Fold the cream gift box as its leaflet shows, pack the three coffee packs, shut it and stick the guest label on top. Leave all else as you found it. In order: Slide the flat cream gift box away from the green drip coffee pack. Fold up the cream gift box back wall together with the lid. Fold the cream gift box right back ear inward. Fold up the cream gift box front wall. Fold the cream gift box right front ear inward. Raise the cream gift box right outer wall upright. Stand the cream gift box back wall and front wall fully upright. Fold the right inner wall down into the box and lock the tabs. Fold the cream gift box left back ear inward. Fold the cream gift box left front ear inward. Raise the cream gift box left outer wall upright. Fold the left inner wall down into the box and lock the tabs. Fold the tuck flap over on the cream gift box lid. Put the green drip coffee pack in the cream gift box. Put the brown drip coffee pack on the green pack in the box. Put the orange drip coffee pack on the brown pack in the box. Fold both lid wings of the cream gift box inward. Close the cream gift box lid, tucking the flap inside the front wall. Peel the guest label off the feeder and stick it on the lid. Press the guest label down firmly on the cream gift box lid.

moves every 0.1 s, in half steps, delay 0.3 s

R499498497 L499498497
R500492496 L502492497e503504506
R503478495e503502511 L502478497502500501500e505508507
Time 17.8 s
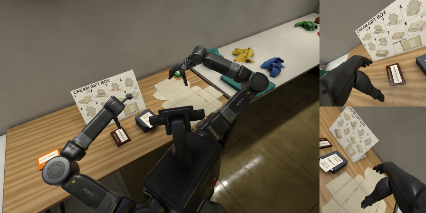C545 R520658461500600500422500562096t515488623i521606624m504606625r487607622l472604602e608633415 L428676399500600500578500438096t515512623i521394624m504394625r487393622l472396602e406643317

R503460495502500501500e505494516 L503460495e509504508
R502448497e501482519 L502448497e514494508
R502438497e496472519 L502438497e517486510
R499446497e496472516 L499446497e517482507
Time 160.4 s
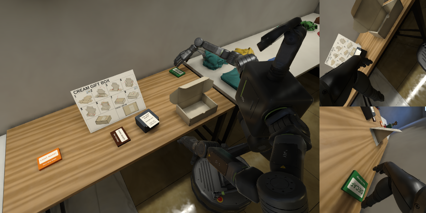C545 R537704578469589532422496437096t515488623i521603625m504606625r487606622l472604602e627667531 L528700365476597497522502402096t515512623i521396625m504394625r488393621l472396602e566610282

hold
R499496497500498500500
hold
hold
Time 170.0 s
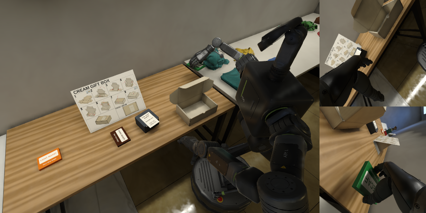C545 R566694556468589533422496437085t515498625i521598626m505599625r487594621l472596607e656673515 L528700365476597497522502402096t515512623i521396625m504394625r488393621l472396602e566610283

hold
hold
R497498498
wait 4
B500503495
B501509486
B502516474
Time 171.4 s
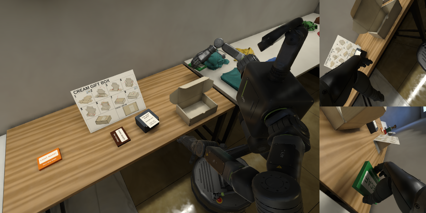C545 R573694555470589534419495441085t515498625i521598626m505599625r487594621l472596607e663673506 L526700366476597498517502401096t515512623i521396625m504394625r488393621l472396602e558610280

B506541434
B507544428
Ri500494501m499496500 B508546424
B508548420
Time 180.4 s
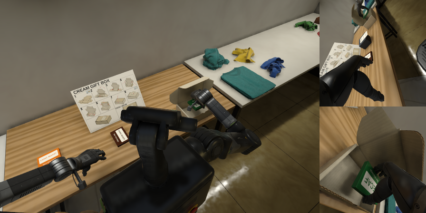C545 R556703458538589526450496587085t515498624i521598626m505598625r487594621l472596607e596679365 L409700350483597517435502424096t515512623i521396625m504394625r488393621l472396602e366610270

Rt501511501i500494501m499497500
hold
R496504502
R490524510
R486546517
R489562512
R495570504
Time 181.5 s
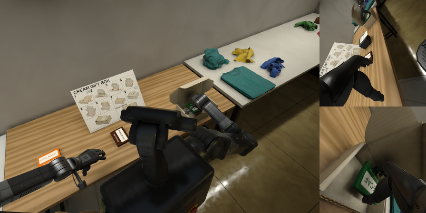C545 R554715461538589526450496587085t516498624i521598626m504598625r487594621l472596607e592683365 L409700350483597517435502424096t515512623i521396625m504394625r488393621l472396602e366610270

R497518501
hold
Rt499510501i500493501
hold
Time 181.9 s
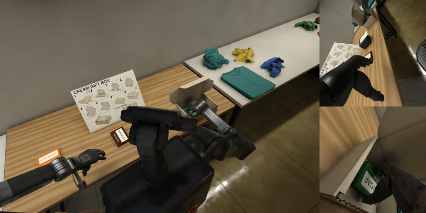C545 R554725461538589526450496587085t516498624i521598626m504598625r487594621l472596607e590687362 L409700350483597517435502424096t515512623i521396625m504394625r488393621l472396602e366610270

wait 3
R501498498
hold
hold
R498496499
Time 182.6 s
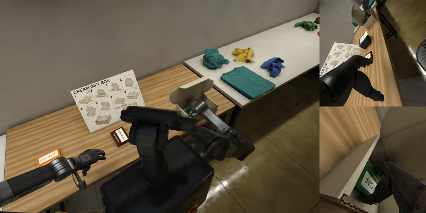C545 R554726461538589526450496587085t515498624i521598626m504598625r487594621l472596607e590687362 L409700350483597517435502424096t515512623i521396625m504394625r488393621l472396602e366610270

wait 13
Rt499510501m501497500
hold
hold
hold
hold
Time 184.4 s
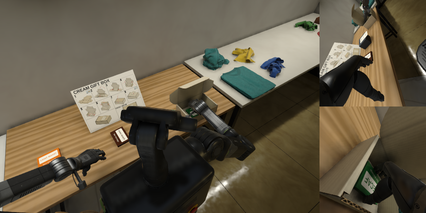C545 R554726461538589526450496587085t515498624i521598626m504598625r487594621l472596607e590687362 L409700350483597517435502424096t515512623i521396625m504394625r488393621l472396602e366610270

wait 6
Rt501510501i499494501
hold
hold
hold
hold
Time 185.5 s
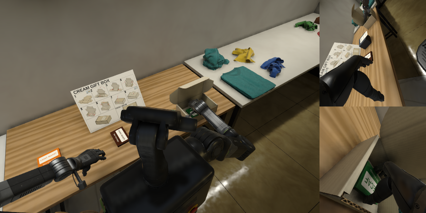C545 R554726461538589526450496587085t515498624i521598626m505598625r487594621l472596607e590687362 L409700350483597517435502424096t515512623i521396625m504394625r488393621l472396602e366610270

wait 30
Rt501510501i500494501m499496500
hold
hold
hold
hold
hold
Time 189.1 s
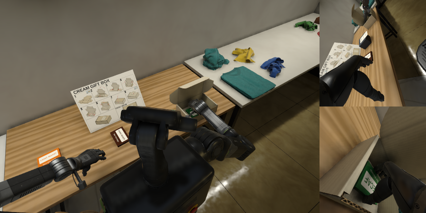C545 R554726461538589526450496587085t516498624i521598626m504598625r487594621l472596607e590687362 L409700350483597517435502424096t515512623i521396625m504394625r488393621l472396602e366610270

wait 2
Rt499508501i500495501m500498500
Rt500503500i500498500m500499500
Rt500499500i500501500m500501500
Rt500499500i500501500m500501500r500502500l500501499
Rt500499500i500502500m500502500r500503500l500502499
Rt500498500m500503500r500503500
Rt500495499i500504499m500505500r500506500l500503499
Rt500493499i500505499m500506500r500510500l500506497
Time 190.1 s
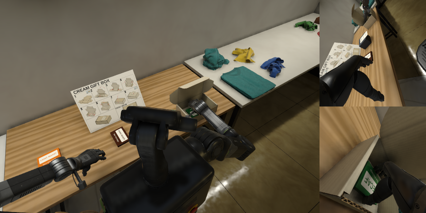C545 R554726461538589526450496587089t516495624i521600625m504600625r487595622l472596606e590687362 L409700350483597517435502424096t515512623i521396625m504394625r488393621l472396602e366610270

Rr500509500l500508496
Rl500505497
hold
Rl499500500
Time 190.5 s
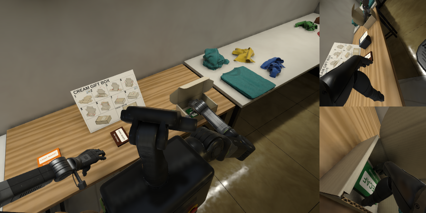C545 R554726461538589526450496587096t516488623i521606624m504606625r487606622l472603603e590687362 L409700350483597517435502424096t515512623i521396625m504394625r488393621l472396602e366610270

Rl500499501
hold
R498494499
R498464499t499500500
R500428500
R502400497
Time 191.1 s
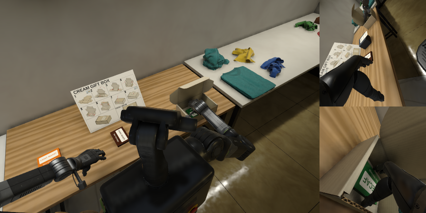C545 R554726461538589526450496587096t516488623i521606624m504606625r487607622l472604602e590687362 L409700350483597517435502424096t515512623i521396625m504394625r488393621l472396602e366610270

R505392487
R518414455498498499500
R533444422497494501500
R524472396492480502500
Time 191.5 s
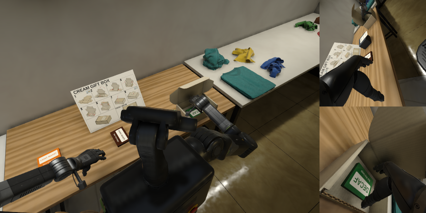C545 R555711460538589526450496587096t515488623i521606624m504607625r487607622l472604603e594681365 L409700350483597517435502424096t515512623i521396625m504394625r488393621l472396602e366610270

R501486388487462502500
R478498389483450502500
R467504392480444503500
R464506397479440504500
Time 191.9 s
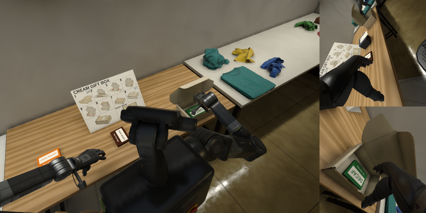C545 R559701447535590527445497583096t515488623i521606624m504607625r487607622l472604603e599680354 L409700350483597517435502424096t515512623i521396625m504394625r488393621l472396602e366610270

R466508402479440504500
R468510406479440504500
R469510409479440504500
R468512411477440503500e503494483
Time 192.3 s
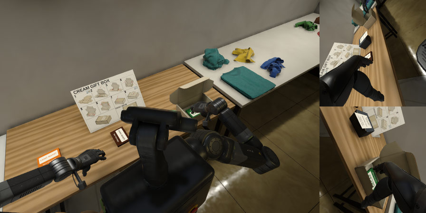C545 R553701422522594526415505552096t515488623i521606624m504607625r487607622l472604603e605675337 L409700350483597517435502424096t515512623i521396625m504394625r488393621l472396602e366610270

R463514415477440503500e494512494
R449516427479442504500
R431516443479444504500
R404514462482450504500
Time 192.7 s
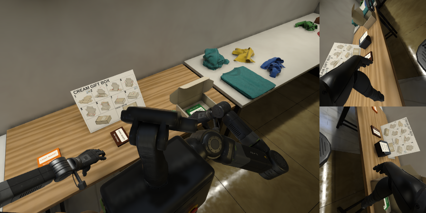C545 R547703405511597521402508517096t515488623i521606624m504607625r487607622l472604603e606672333 L409700350483597517435502424096t515512623i521396625m504394625r488393621l472396602e366610270

R382510477484458505500
R375504489489472503500
R381496495494484503500
R395492498496490502500
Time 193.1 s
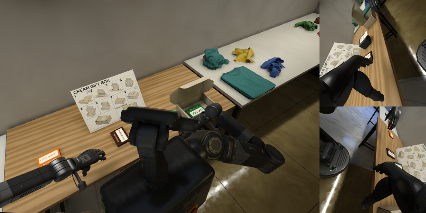C545 R530707392502600509404505473096t515488623i521606624m504607625r487607622l472604603e606671351 L409700350483597517435502424096t515512623i521396625m504394625r488393621l472396602e366610270

R408492503
R421494510499496502500e443514576
R421494510498496503500e426564550
R407494509498496503500e404588544
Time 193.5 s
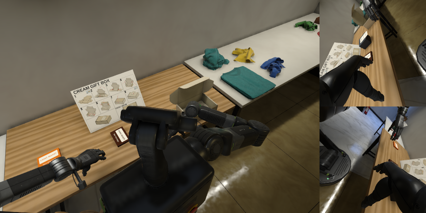C545 R510707390501600505408503462096t515488623i521606624m504607625r487607622l472604603e601665372 L409700350483597517435502424096t515512623i521396625m504394625r488393621l472396602e366610270

R396492510498494503500
R389494517499492502500
R388496524497492501500
R388498531497494501500
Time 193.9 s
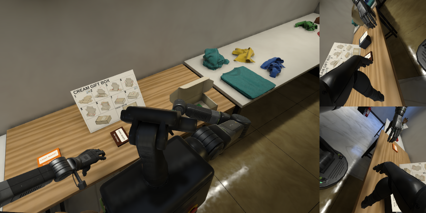C545 R490706392500600504409502458096t515488623i521606624m504607625r487607622l472604603e580677387 L409700350483597517435502424096t515512623i521396625m504394625r488393621l472396602e366610270

R391500535499494502500
R390502536499494502500
R390502536499492502500
R392500536499492502500
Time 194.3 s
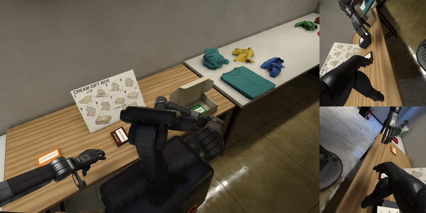C545 R470705397500600502411501454096t515488623i521606624m504607625r487607622l472604603e560684394 L409700350483597517435502424096t515512623i521396625m504394625r488393621l472396602e366610270

R398500534499494502500
R409500531499496502500
R422500527498496503500
R439500523
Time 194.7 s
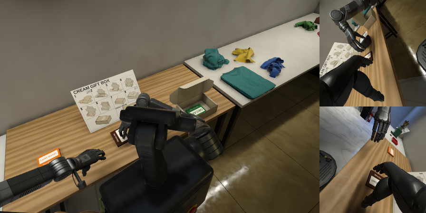C545 R445706405500600500414500449096t515488623i521606624m504607625r487607622l472604603e530683400 L409700350483597517435502424096t515512623i521396625m504394625r488393621l472396602e366610270

R456500517501498503500
R477498508
hold
hold
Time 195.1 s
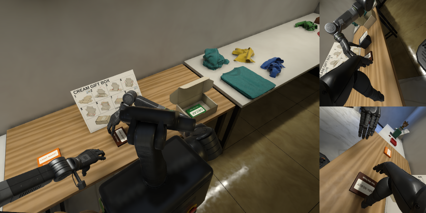C545 R430706410499600498416499446096t515488623i521606624m504607625r487607622l472604603e518680400 L409700350484597517435502424096t515512623i521396625m504394625r488393621l472396602e366610270

hold
hold
hold
hold
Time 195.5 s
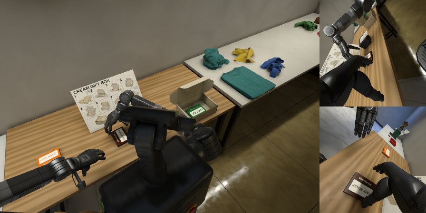C545 R427706411499600499416498446096t515488623i521606624m504607625r487607622l472604603e515679400 L409700350484597517435502424096t515512623i521396625m504394625r488393621l472396602e366610270

R504500500
hold
R504498500
hold
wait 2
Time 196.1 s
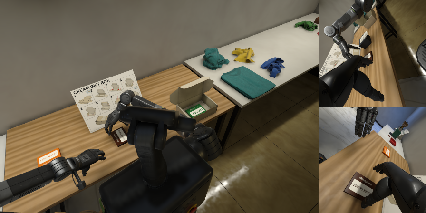C545 R427707411499600499416498446096t515488623i521606624m504607625r487607622l472604603e515679400 L409700350484597517435502424096t515512623i521396625m504394625r488393621l472396602e366610270

hold
L502498501
L501496507501500503500
L497494514502502504500
L494494522506504506500e498510508
L494492531507504508500e493516508
L492488539508504509500e495520513
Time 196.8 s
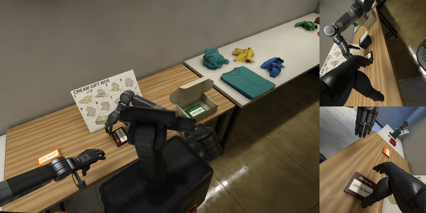C545 R427707411499600499416498446096t515488623i521606624m504607625r487607622l472604603e515679400 L409700351483597518434502424096t515512623i521396625m504394625r488393621l472396602e366610271

L489484547509504512500e497518521
L488482553511504513500e495522520
L487478559514502512500e496526523
L486474566515502513500e494532522
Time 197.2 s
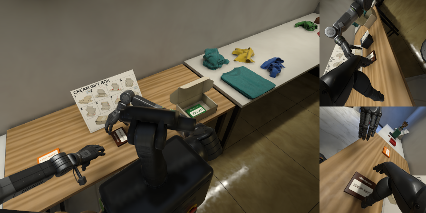C545 R427707411499600499416498446096t515488623i521606624m504607625r487607622l472604603e515679400 L406698358478595523432502427096t515512623i521396625m504394625r488393621l472396602e365613274

L484470569515502513500e495538525
Re500500500 L481464574515500513500e497540526
L478460575516498512500e499540527
L475458576518496513500e498548524
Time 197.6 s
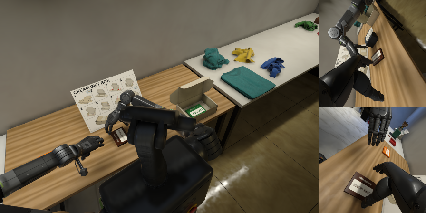C545 R427707411499600499416498446096t515488623i521606624m504607625r487607622l472604603e516679400 L403694371470590532431502428096t515512623i521396625m504394625r488393621l472396602e364619279

L470456573519492511500e499552522
L463456569517488507500e502556524
L455454564515486506500e505562524
L446456555513484505500e507564520
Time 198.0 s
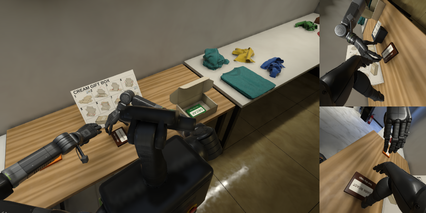C545 R427707411499600499416498446096t515488623i521606624m504607625r487607622l472604603e516679400 L398686387462583541432505427096t515512623i521396625m504394625r488393621l472396602e364629284

L438464545512480502500e507564516
L429470536510476499500e509562512
L420480524506474497500e513566510
L412492510504474493500e516570504
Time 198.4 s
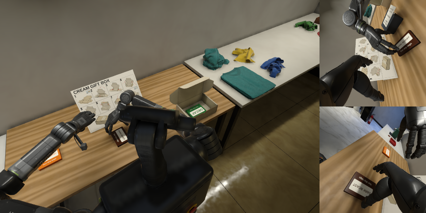C545 R428707411499600499416498446096t515488623i521606624m504607625r487607622l472604603e516679400 L387677400455577544440510421096t515512623i521396625m504393625r488393621l472396602e365641289

L406504495500472491500e518568501
L402512486500468488500e520564502
L402512481500464484500e521558507
L404510478501460478500e522552510
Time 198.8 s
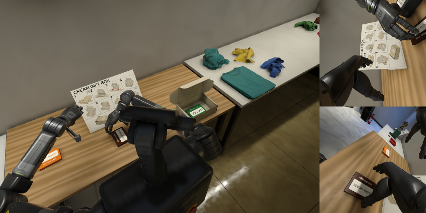C545 R428707411499600499416498446096t515488623i521606624m504607625r487607622l472604603e516679400 L372674404450577539453514413096t515512623i521396625m504393625r488393621l472396602e367651290

L409508474501456473500e523546516
L417512469502454471500e524540518
L424520464502452469500e524536518
L431530459502454469500e523534516
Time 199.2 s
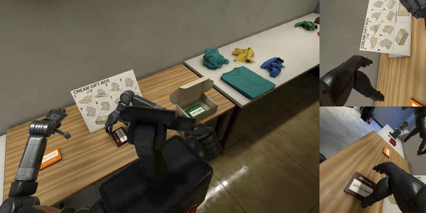C545 R427707411499600499416498446096t515488623i521606624m504607625r487607622l472604603e516679400 L352678400452584526478518404096t515512623i521396625m504393625r488393621l472396602e371663291

L441540458500458468500e523532516
L453546457499462469500e523528513
L463548456496464470500e521526512
L472550456494468474500e518522508
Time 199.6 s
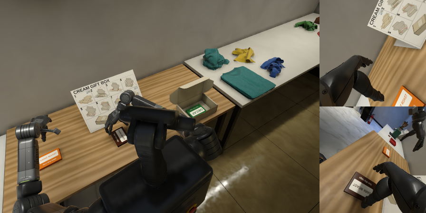C545 R427707411499600499416498446096t515488623i521606624m504607625r487607622l472604603e516679400 L334684392468594513519519404096t515512623i521396625m504393625r488393621l472396602e377673295

L481548461495474476500e517520507
L486540467497478480500e515516506
L492534473498484483500e512514507
L496526479498488487500e509510505
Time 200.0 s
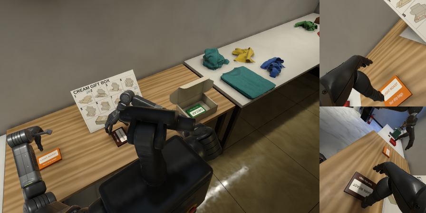C545 R427707411499600499416498446096t515488623i521606624m504607625r487607622l472604603e516679400 L327695383487599504544510411096t515512623i521396625m504393625r488393621l472396602e381677296

L499516486498492492500
hold
L502500497498498499500
hold
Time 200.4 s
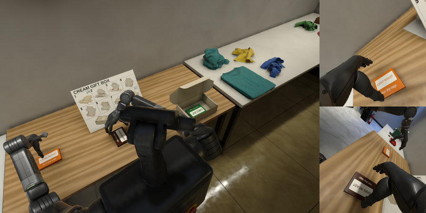C545 R427707411499600499416498446096t515488623i521606624m504607625r487607622l472604603e516679400 L326702378497600502554503416096t515512623i521396625m504393625r488393621l472396602e383680297

hold
hold
hold
hold
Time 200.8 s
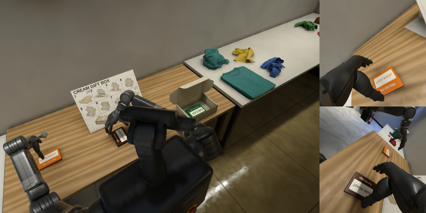C545 R427707411499600499416498446096t515488623i521606624m504607625r487607622l472604603e516679400 L325703377499600501556501417096t515512623i521396625m504393625r488393621l472396602e383680297

L504494500
L507494499
hold
hold
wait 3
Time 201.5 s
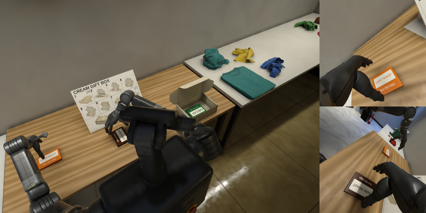C545 R427707411499600499416498446096t515488623i521606624m504607625r487607622l472604603e516679400 L326703377499600501556502417096t515512623i521396625m504393625r488393621l472396602e383680297

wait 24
R503522499 L503524499
R501544498500498500500 L504552500
R501562498 L507572499500502500500
R500560500 L505572498
R502556501 L505568498
R503548499 L505558498
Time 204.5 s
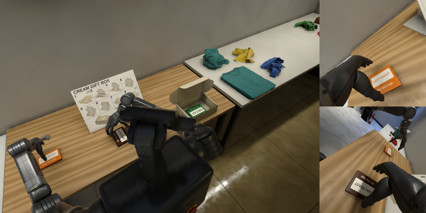C545 R427713411499600499416498445096t515488623i521606624m504607625r487607622l472604603e516681399 L326710377499600501556501417096t515512623i521396625m504393625r488393621l472396602e384682296

R503540499 L503546499
R503532499 L503538499
R501518498 L503520499
L503506499
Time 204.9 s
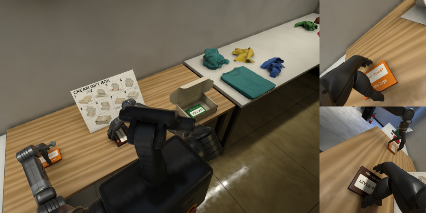C545 R427724411499600499416498445096t515488623i521606624m504607625r487607622l472604603e516684397 L327723377499600501555502417096t515512623i521396625m504393625r488393621l472396602e387686295

hold
hold
hold
hold
hold
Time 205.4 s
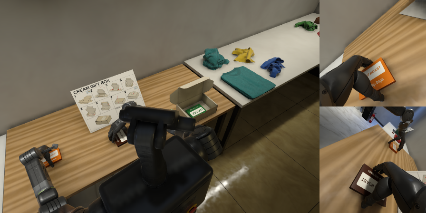C545 R427728411499600499416498445096t515488623i521606624m504607625r487607622l472604603e516685395 L327727377499600502555502417096t515512623i521396625m504393625r488393621l472396602e388687295

Rt500504501i500495501m500494500r500495500l500496502 Lt500489502i500505501m500505500r500506500l500503502
Li500505501
Rt500504501i500495501m500494500r500495500l500496502 Lt500490501i499500500m500505500r500506500l500503502
Rt500507500i500494500m500494500r500495500l499495502 Lt500498501i500495499m500505500r500506500l500504502
Rt500506500m500494500r500495500l499495502 Lm500505500r500506500l500504502
Rt500503500i500498500m500494500r500495500l499495502 Lm500505500r500501500l500504502
Rt500504501m500499500r500494500l499502499 Lt500499500i500501500m500499500r500501501
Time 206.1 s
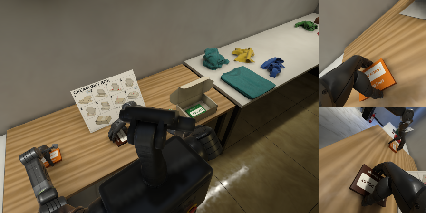C545 R427728411499600499416498445092t515492624i521600625m504600625r487601622l473596606e516685395 L327727377499600502555502417089t515503624i521399626m504399625r488400621l472400604e388687295

Rt500509502i500497501 Lt500494501i500504501m500499500r500502501
Rt500515502i500495501m500498500r500499500 Lt500490502i500506502m500501500
Rt499514502 Lt500488502i500506502m500504500r500502500
Ri500494501m500496501r501498500
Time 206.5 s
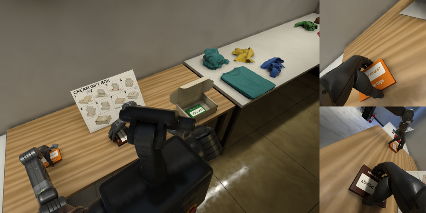C545 R427728411499600499416498445088t516494624i521597625m504597625r487596621l473589609e516685395 L327727377499600502555502417090t515505624i521398625m504401625r488402621l472404607e388687295

Ri500493501
hold
Rt499512501 Lr500503500
hold
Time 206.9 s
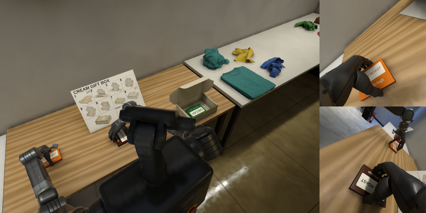C545 R427728411499600499416498445085t515497625i521596626m504597626r488597621l473590609e516685395 L327727377499600502555502417086t516502625i521400626m504402625r488402621l472404607e388687295

hold
R503494499 L501494498
R503486499 L501488498
R503460499 L503462499
R507432499 L505436498
R531416497500508500500 L530422496
R563420494500516500500 L560428491
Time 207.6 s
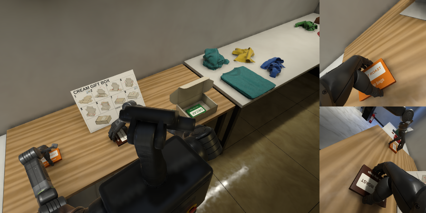C545 R427725411499600499416498445085t515497624i521596626m504597626r488597621l473590609e516685396 L327725377499600501555502417086t516502625i521400626m504402625r487402621l472404607e388687295

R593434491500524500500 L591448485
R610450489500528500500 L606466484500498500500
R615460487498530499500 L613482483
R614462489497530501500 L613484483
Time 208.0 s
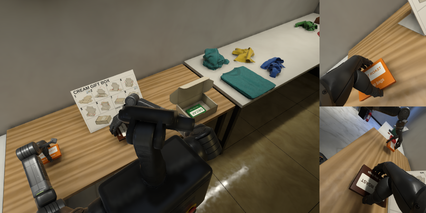C545 R438709410499600500411499454085t515497624i521596626m504597626r488597621l473590609e528684399 L337711375499600502555502417086t516502625i521400626m504402625r487402621l472404607e389689291

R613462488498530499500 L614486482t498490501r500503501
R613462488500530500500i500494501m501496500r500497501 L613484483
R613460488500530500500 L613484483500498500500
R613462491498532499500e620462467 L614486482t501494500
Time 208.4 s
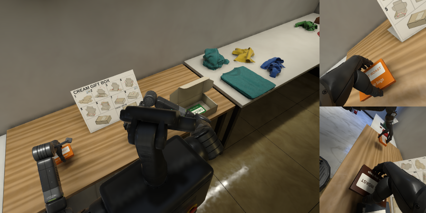C545 R461701408498600500403498474085t515497624i521596626m504597626r488597621l473590609e552684397 L360708372498600502556503417085t515502625i521401626m504402625r488404622l472404607e396697285

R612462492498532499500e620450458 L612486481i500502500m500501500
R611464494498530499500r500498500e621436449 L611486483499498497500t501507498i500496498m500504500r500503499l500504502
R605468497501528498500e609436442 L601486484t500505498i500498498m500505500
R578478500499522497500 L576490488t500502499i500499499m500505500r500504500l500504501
